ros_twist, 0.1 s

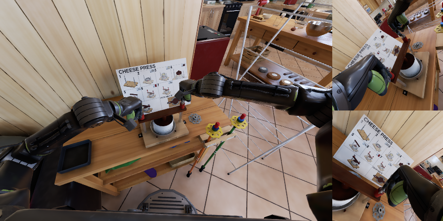R 529 -61 205, 20 7 -98, 90 38 21, 0, tips 21 44 80, 18 45 123, 6 43 75, -10 40 66, -22 39 59. L 413 131 200, 19 -10 -98, -89 40 -21, 0, tips 21 -44 80, 18 -46 124, 6 -44 75, -10 -40 66, -22 -39 60. Base. Head 2 49. Camera 97 6 604, 66 2 -75, 3 -100 0

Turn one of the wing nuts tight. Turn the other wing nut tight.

right_twist: {linear: {x: -0.026, y: -0.038, z: -0.001}, angular: {x: 0.00, y: 0.00, z: 0.00}}
right_gripper: {position: 0.000}
right_thumb: {thumb_x: 0.000, thumb_y: 0.000, thumb_z: 0.000}
right_index: {index_x: 0.000, index_y: 0.000, index_z: 0.000}
right_middle: {middle_x: 0.000, middle_y: 0.000, middle_z: 0.000}
right_ring: {ring_x: 0.000, ring_y: 0.000, ring_z: 0.000}
right_little: {little_x: 0.000, little_y: 0.000, little_z: 0.000}
left_twist: {linear: {x: 0.000, y: 0.000, z: 0.000}, angular: {x: 0.00, y: 0.00, z: 0.00}}
left_gripper: {position: 0.000}
left_thumb: {thumb_x: 0.000, thumb_y: 0.000, thumb_z: 0.000}
left_index: {index_x: 0.000, index_y: 0.000, index_z: 0.000}
left_middle: {middle_x: 0.000, middle_y: 0.000, middle_z: 0.000}
left_ring: {ring_x: 0.000, ring_y: 0.000, ring_z: 0.000}
left_little: {little_x: 0.000, little_y: 0.000, little_z: 0.000}
cmd_vel: {linear: {x: 0.000, y: 0.000}, angular: {z: 0.00}}
head: {pan: 0.00, tilt: 0.00}
